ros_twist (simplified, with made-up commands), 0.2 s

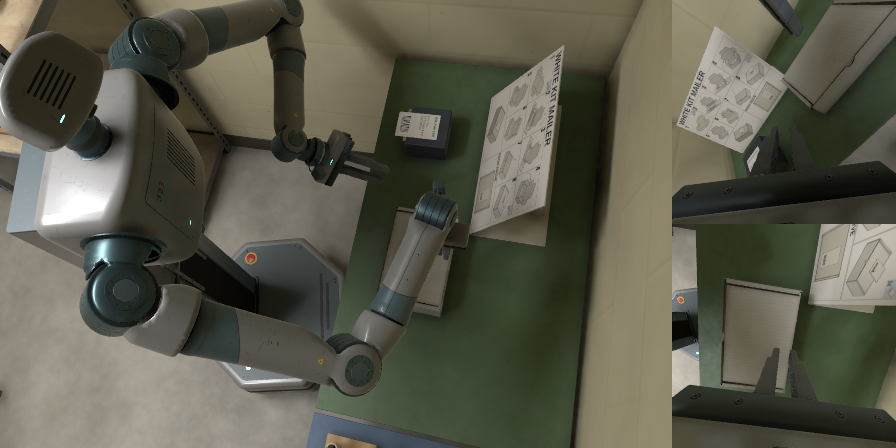R 605 -49 144, 3 -1 -100, 96 -27 3, 18. L 478 169 156, 77 -8 -63, -56 -55 -61, 20. Camera 573 -472 1483, -15 36 -92, 98 -3 -17

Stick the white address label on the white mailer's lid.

right_twist: {linear: {x: 0.000, y: 0.002, z: 0.000}, angular: {x: 0.00, y: 0.00, z: 0.00}}
right_gripper: {position: 0.018}
left_twist: {linear: {x: -0.003, y: 0.222, z: -0.014}, angular: {x: 0.62, y: -0.55, z: -0.53}}
left_gripper: {position: 0.020}
